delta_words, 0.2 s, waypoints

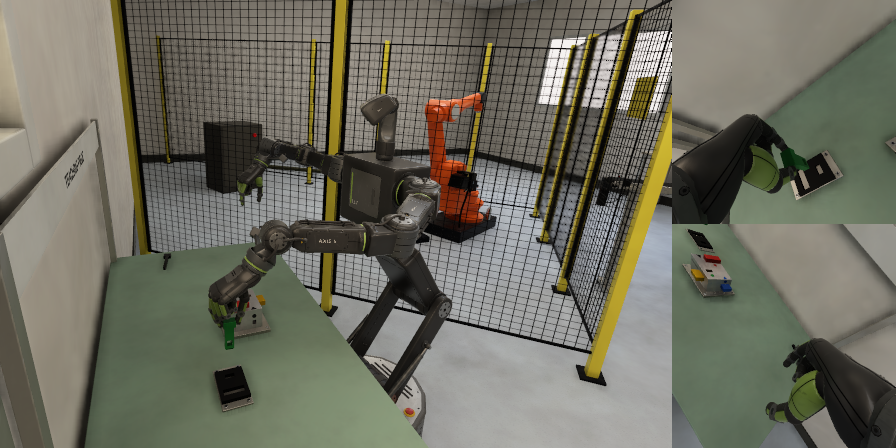R -303 447 1484, -1 100 1, -65 0 -76, 40, tips 15 9 124, 15 84 125, 6 43 74, -10 40 66, -21 39 60. L -212 514 772, 0 100 0, 91 0 42, 11, tips 15 -27 124, 16 -63 125, 7 -44 64, -10 -41 58, -22 -41 52. Base. Camera 680, 2 33 94, 100 -5 0

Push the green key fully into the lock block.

R right 0 close 1t500500500i500500500m500500500r500500499l499500499 L up 9 tipaway 0 close 11t505461483i507538480m500499499r500499498l500500500 B500500500
